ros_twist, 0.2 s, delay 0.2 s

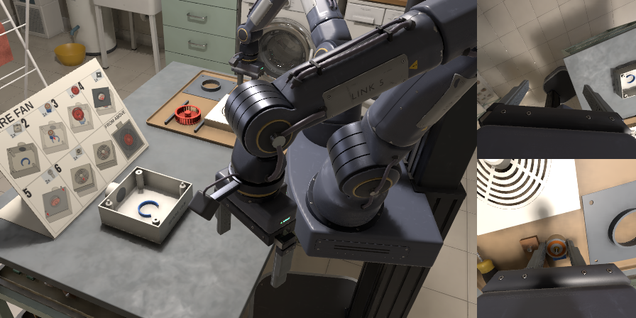R 311 -575 29, 0 0 -100, 89 -46 0, 43. L 251 422 322, 0 0 -100, 70 -71 0, 110. Base. Camera 249 834 805, 4 -79 -61, -100 -8 4

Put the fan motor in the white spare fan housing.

right_twist: {linear: {x: 0.003, y: -0.002, z: 0.138}, angular: {x: 0.00, y: 0.00, z: 0.00}}
right_gripper: {position: 0.033}
left_twist: {linear: {x: 0.000, y: 0.000, z: 0.000}, angular: {x: 0.00, y: 0.00, z: 0.00}}
left_gripper: {position: 0.110}
cmd_vel: {linear: {x: 0.000, y: 0.000}, angular: {z: 0.00}}
